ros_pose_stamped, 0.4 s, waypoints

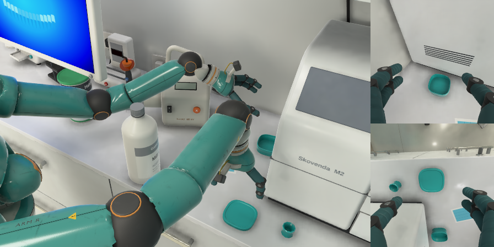R 638 -37 147, 15 6 -99, -71 70 -7, 101, tips 0 -60 146, 12 58 147, -12 58 147. L 799 245 186, 83 -28 -49, -38 -92 -11, 100, tips 0 59 146, 12 -58 147, -12 -58 147. Camera 381 -546 801, 18 75 -63, 97 -24 0
right_pose: {position: {x: 0.6378, y: -0.0367, z: 0.1468}, orientation: {x: -0.388, y: 0.918, z: -0.005, w: 0.082}}
right_gripper: {position: 0.1005}
right_thumb: {thumb_x: 0.0000, thumb_y: -0.0596, thumb_z: 0.1456}
right_index: {index_x: 0.0115, index_y: 0.0580, index_z: 0.1468}
right_middle: {middle_x: -0.0115, middle_y: 0.0581, middle_z: 0.1467}
left_pose: {position: {x: 0.7991, y: 0.2452, z: 0.1858}, orientation: {x: 0.841, y: -0.193, z: 0.503, w: 0.052}}
left_gripper: {position: 0.0998}
left_thumb: {thumb_x: 0.0000, thumb_y: 0.0590, thumb_z: 0.1456}
left_index: {index_x: 0.0115, index_y: -0.0578, index_z: 0.1468}
left_middle: {middle_x: -0.0115, middle_y: -0.0580, middle_z: 0.1466}

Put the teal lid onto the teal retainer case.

right_pose: {position: {x: 0.6373, y: -0.0364, z: 0.1069}, orientation: {x: -0.388, y: 0.918, z: 0.000, w: 0.077}}
right_gripper: {position: 0.1007}
right_thumb: {thumb_x: 0.0000, thumb_y: -0.0591, thumb_z: 0.1461}
right_index: {index_x: 0.0115, index_y: 0.0583, index_z: 0.1468}
right_middle: {middle_x: -0.0115, middle_y: 0.0581, middle_z: 0.1472}
left_pose: {position: {x: 0.7989, y: 0.2465, z: 0.1456}, orientation: {x: 0.844, y: -0.194, z: 0.497, w: 0.052}}
left_gripper: {position: 0.1001}
left_thumb: {thumb_x: 0.0000, thumb_y: 0.0593, thumb_z: 0.1456}
left_index: {index_x: 0.0115, index_y: -0.0581, index_z: 0.1467}
left_middle: {middle_x: -0.0115, middle_y: -0.0583, middle_z: 0.1466}
